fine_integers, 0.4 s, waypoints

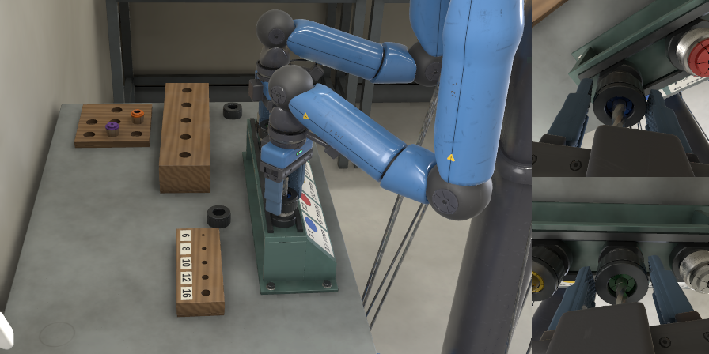R 345 -192 160, 0 0 -100, 34 -94 0, 56. L 310 60 160, 0 0 -100, -54 -84 0, 56. Base. Camera 322 1204 947, 2 -84 -54, -100 -4 4
34452,-19213,15976,30931,5413,47,5639,31001,6022,16050,-30114,8924,-16,5624,0,0,0

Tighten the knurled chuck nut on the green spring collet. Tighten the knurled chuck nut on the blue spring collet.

34431,-19219,15941,27951,14350,45,3939,31020,6014,16012,-31396,486,-11,3924,-5,-7,-1
